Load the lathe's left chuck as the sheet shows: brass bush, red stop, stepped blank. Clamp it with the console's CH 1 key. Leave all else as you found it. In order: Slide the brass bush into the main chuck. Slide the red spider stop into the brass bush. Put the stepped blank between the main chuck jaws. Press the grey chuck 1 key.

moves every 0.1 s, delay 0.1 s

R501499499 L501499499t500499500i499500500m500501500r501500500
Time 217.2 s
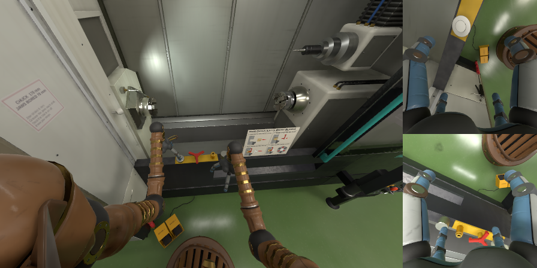C546 R549709362500600500403500525195t500390679i609500679m500609679r391500679e565670264 L438705397500600500597500475195t500610679i610500679m500390679r390500679e448668299 E514546

R509505490503501502500 L509501487504501500500t500494500i494500500m500506500r506500500
R523514477508504504500 L523503470510504501500t500488500i488500500m500512500r512500500
R533519466511506505500 L532504456512506502500t500489500i488500500m500512500r512500500
R535520463511506506500 L533504451510508503500t500491500i489500500m500511500r511500500
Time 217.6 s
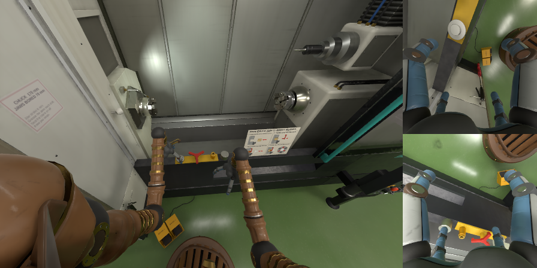C546 R555713356496600507404495528195t500390679i609500679m500609679r391500679e566673254 L444706389499600509596503472181t500600679i600500679m500400679r400500679e449671288 E514546

R534521465511505506500 L531505451507509505500t500495500i489500500m500511500r511500500
R534523467512506505500 L528507452503510506500t500495500i489500500m500511500r511500500
R535523468512507505500 L524507452500512507500t500494500i489500500m500511500r511500500
R535523467512507505500 L522506451498513508500t500493500i489500500m500511500r511500500
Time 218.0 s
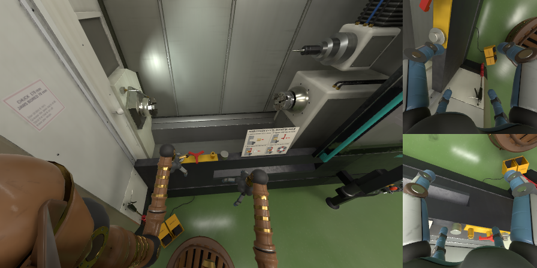C546 R569723343489596525408480534195t500390679i609500679m500609679r391500679e563676228 L457709370494598518590514459159t500592679i587500679m500413679r413500679e448676263 E514546

R534522466512506506500 L520506449496514509500t500492500i489500500m500511500r511500500
R534522465513507506500 L517506447495514509500t500492500i488500500m500512500r511500500
R534522465514507506500 L514506448494515508500t500491500i488500500m500512500r512500500
R533523466514507507500 L511507449493516508500t500491500i488500500m500512500r512500500
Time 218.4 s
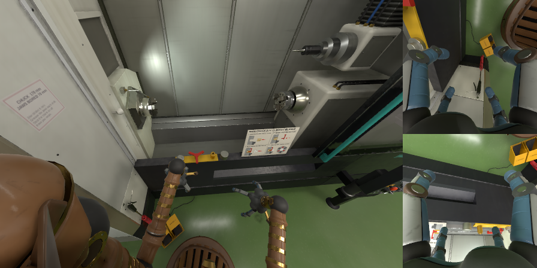C546 R584732329483588543414465538195t500390679i609500679m500609679r391500679e557673205 L464711347484597516577522440136t500582679i573500679m500427679r426500679e445675244 E514546

R532523467514508507500 L508507451492516508500t500491500i488500500m500512500r512500500
R531522468515508507500 L505508452492516507500t500491500i488500500m500512500r512500500
R530521469515508507500 L502508453493516506500t500490500i488500500m500512500r512500500
R529520470515508507500 L500509452493516505500t500488500i488500500m500512500r512500500
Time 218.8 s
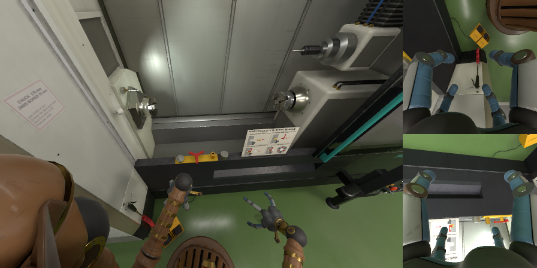C546 R598742316480575563423448537195t500390679i610500679m500609679r391500679e551669192 L467715326476597511556523420110t500571679i559500679m500441679r441500679e439672230 E514546

R528520470514508507500e493497496 L499507463494512503500t500488500i487500500m500513500r513500500
R528520471514508507500e498499499 L499503483t500488500i487500500m500513500r513500500
R527520473514508507500e504502503 L499501497499501500500t500487500i487500500m500513500r513500500
R527520473514508507500 L500500501t500487500i494500500m500506500r506500500
